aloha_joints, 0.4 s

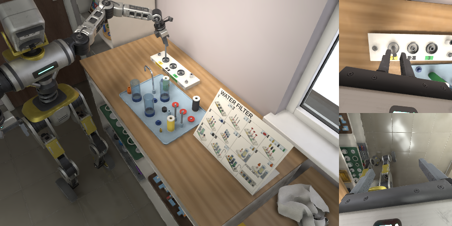R joints -12 112 32 132 -61 89 -129, 288 -283 299, 0 0 -100, 0 -100 0, 110. L joints 71 119 -90 74 -83 63 22, 131 760 169, 11 24 -96, 92 -40 0, 24. Torso joints 454. Base. Camera 1129 -305 1111, -45 50 -74, 74 67 0
[1.247, 2.083, -1.564, 1.297, -1.441, 1.098, 0.389, 0.22, -0.206, 1.951, 0.562, 2.311, -1.073, 1.555, -2.257, 1.00, 0.454, 0.000, 0.000, 0.000]

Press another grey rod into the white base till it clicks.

[1.148, 2.088, -1.375, 1.484, -1.500, 1.191, 0.603, 0.22, -0.207, 1.952, 0.562, 2.311, -1.073, 1.554, -2.257, 1.00, 0.454, 0.000, 0.000, 0.001]
